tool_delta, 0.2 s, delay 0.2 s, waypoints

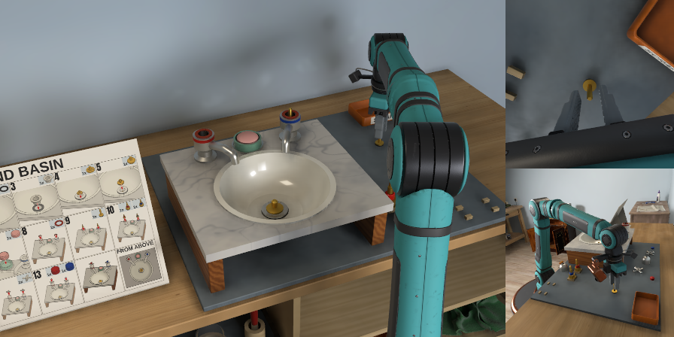R 307 866 1374, 1 100 0, 42 -1 91, 28. Camera 924, -2 58 81, 100 3 0

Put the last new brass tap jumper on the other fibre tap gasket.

R500500499501501499472
